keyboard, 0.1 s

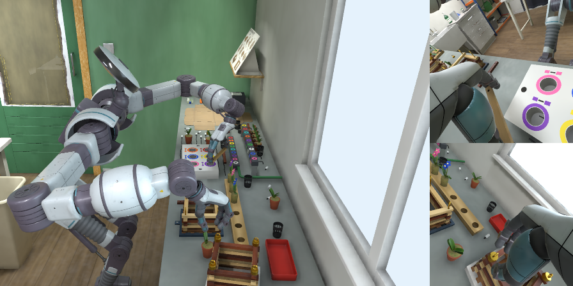R 17 757 984, 0 100 0, 88 -1 47, 30, tips 21 33 153, 34 83 154, 9 83 154. L 44 847 1692, 1 100 1, 53 -1 85, 119, tips 23 26 144, 29 -134 152, 5 -150 145. Base. Camera 976, 1 42 91, 100 -3 0

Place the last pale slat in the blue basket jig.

L> a12 s23 e3
